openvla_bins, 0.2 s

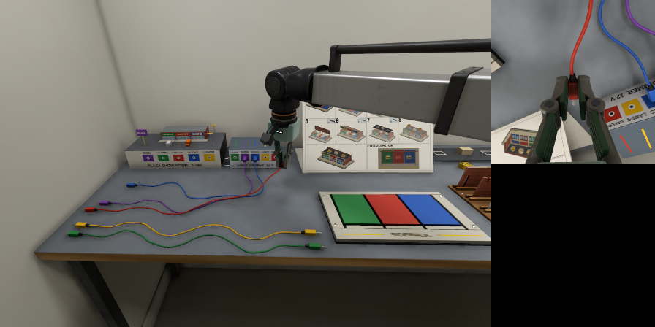R 110 -4 678, 7 83 55, -86 -23 46, 11. Base. Camera 421, -3 -87 -49

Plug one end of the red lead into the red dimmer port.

125 121 141 126 102 113 0 128 128 128
